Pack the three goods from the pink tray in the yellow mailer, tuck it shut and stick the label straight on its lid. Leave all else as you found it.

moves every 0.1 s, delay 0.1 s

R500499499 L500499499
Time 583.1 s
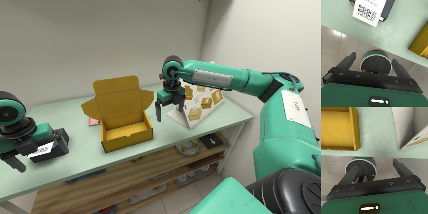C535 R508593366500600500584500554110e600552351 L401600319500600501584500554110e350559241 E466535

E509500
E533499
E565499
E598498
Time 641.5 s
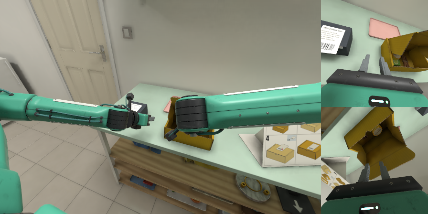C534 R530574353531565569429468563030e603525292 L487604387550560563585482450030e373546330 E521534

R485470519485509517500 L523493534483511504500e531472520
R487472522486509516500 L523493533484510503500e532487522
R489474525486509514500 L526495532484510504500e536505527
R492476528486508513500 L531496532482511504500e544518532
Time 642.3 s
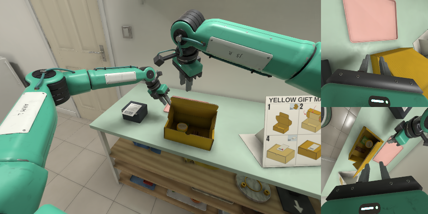C535 R522556371514593535457474586030e589525297 L513603412552586503569461439030e407546349 E521534

L540521498480513504500
R500498498500500500500 L538524491482512504500
L532522489485510503500
L521516490490506502500
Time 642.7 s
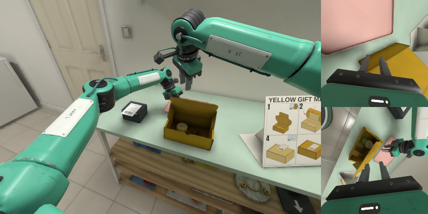C535 R521556371513593534458474587030e588525298 L531614409542583464559445441030e450561355 E521534

L511509493495503501500
hold
hold
L499499498
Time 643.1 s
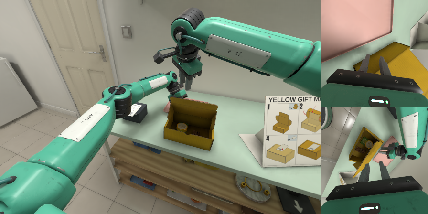C534 R521556371513593535458474587030e588525298 L534616408541582459557442442030e458564354 E521534

hold
hold
R500504498503500499500 L496498494500500500470
R500510496507500497500e502503501 L493497490500499500500e484494502
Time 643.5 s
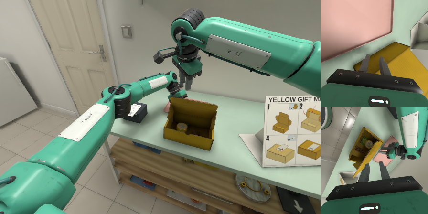C534 R521556371513593535458473587030e588525298 L534616408541582459558443442030e457563354 E521534

R499514495509499497500e509506499 L494497489
R499514495509499497500 L496497490
R500512496508500497500 L498498493
R500509496506500498500 L500499497
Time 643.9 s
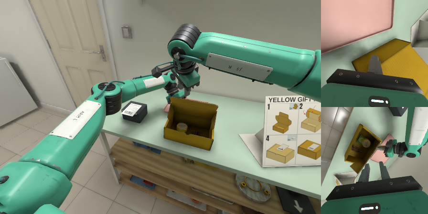C534 R521562370518587547455465582030e591527297 L532616404541582460558443442000e449560356 E521534

R500504497
R501501498
hold
hold
R502502501
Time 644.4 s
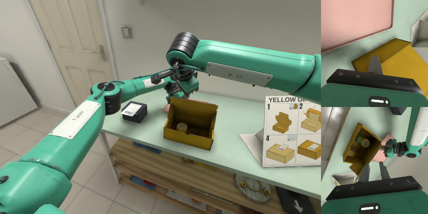C534 R521564369519585550455462581030e593527297 L532616404541582460558442442000e448560355 E521534

R503505503
R503506503
R502505502
R500506497
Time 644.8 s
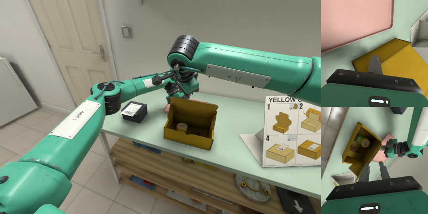C534 R522566371519585550455462581030e593529297 L532616404541582460558442442000e448560355 E521534

R498509492
R497512490
R497513490
R497514490
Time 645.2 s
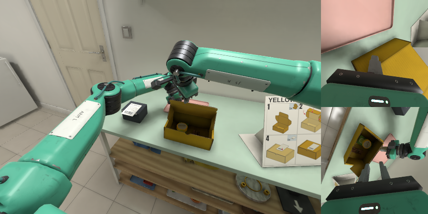C534 R521569368519585550455462581030e594530297 L532616404541582460558443442000e448560356 E521534

R497515491
R498515492
R498515493501500500500
R499515495
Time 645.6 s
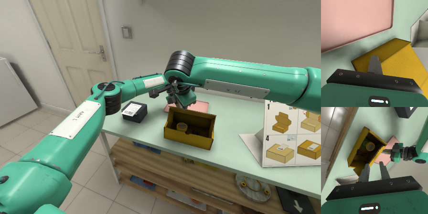C534 R519575363519585550455462581030e594532298 L532616404541582460558443442000e448561356 E521534

R499514496
R500510499
hold
hold
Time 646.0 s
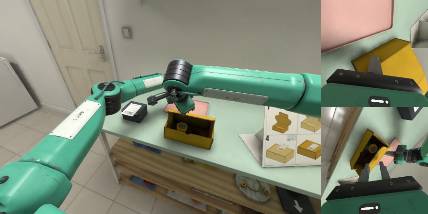C534 R518579361519585550455462581030e595534298 L532616405541582460558443442000e448561356 E521534

hold
R501509501
R501516500
R501521502
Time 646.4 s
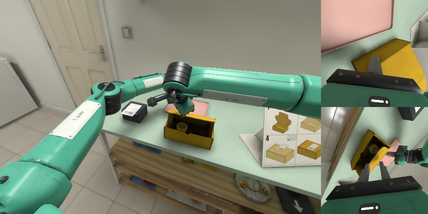C534 R518581361519585549455463581030e595535299 L532616405542582461558443442000e448561356 E521534

R502523504501500500500
R502525505498500501500
R502524505495500502500
R503521507492500504500
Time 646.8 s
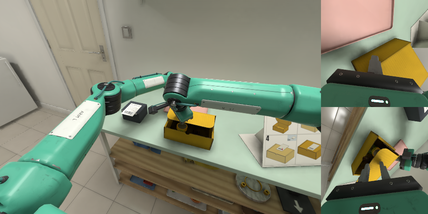C534 R518590362518587547456465583030e595539300 L532616405541582460558443442000e448560356 E521534

R504518507489499505500
R504518507492499503500
R504520507496500501500
R502520502
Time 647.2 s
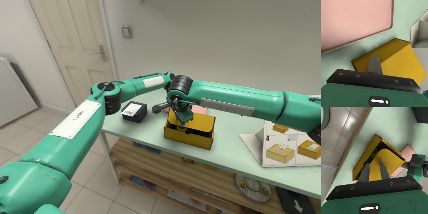C534 R519598365513592536457473586029e595546301 L532616404541582460558443442000e448560356 E521534

R500518497
R499517495
R499516494e499505501
R499514494e499505501
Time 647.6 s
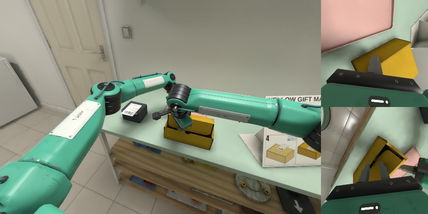C534 R519606364513593535457474586029e595550301 L532616404541582460558443442000e448560356 E521534

R499511495
R500507497
hold
R501501499
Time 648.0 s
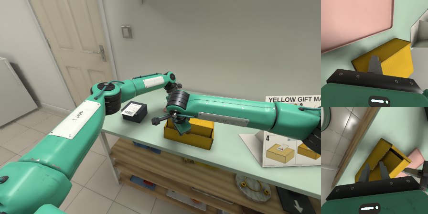C534 R518609362513593535457473586029e595551301 L532616404541582460558443442000e448560356 E521534

hold
hold
R501500498500501500470 L500498498
R498497491 L501494502501501500500
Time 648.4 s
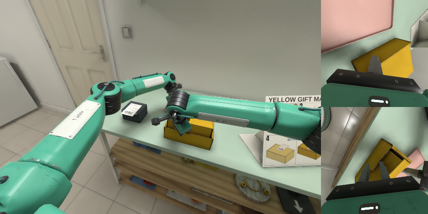C534 R518609362513593535457474586030e595551301 L532616404541582460558443442000e448560356 E521534

R496493484500501501500 L502487506504502498500
R499488486499504504500 L498477499510504495500
R505483494497508508500 L492468490516507492500
R513475504495515513500 L485461485522509490500
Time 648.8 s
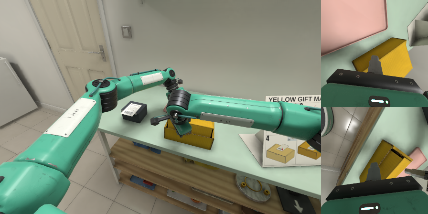C535 R518606357511594533462473588000e596551300 L531609405544583467552446434000e445557355 E521534

R521471513493520517500 L481460482526510490500e438476492
R526471518491523519500 L474467483528511491500e438479487
R528476520490524519500 L467479486528512492500e439489483
R531486523489524517500 L459492490528512493500
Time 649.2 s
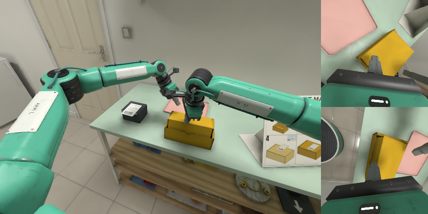C534 R527594364494597522498478598000e605552297 L521594399553585493533472410000e417547353 E521534

R532496524489523516500 L452502492528511495500
R526504518490518513500 L449507493528510497500
R519508510492513509500 L448508493528510499500e444512467
R508515499496507504500 L448508493529509500500e448510463
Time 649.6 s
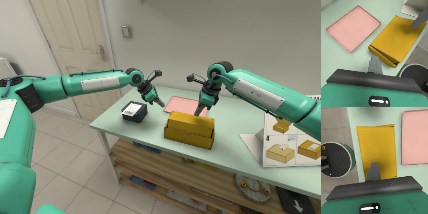C534 R540594373476597509533499594000e610558294 L497596396560576523515517403000e382550337 E521534

R500522490499503501500 L448508494529508502500
R497524488 L448508494529507504500
R498523490 L448508494529507505500
R499520493 L448508493529506507500
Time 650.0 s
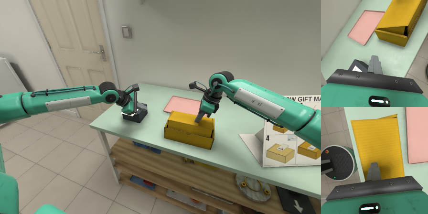C534 R539602370476597509536500593000e612562293 L477599394561565545504554416000e366555324 E521534

R499517495 L448508493529504508500
R500509497 L450506494528503509500
R500503498 L453506494525502510500
L465504495519501508500
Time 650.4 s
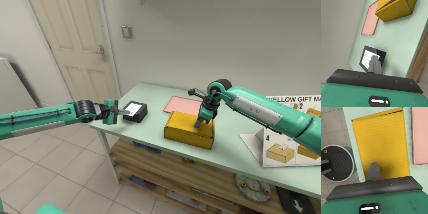C534 R539608369476597509535500593000e613566292 L454603392558548566491584447000e350561302 E521534

L478502496512501505500
L490501498506500503500
hold
R501500499 L500498500500500500500
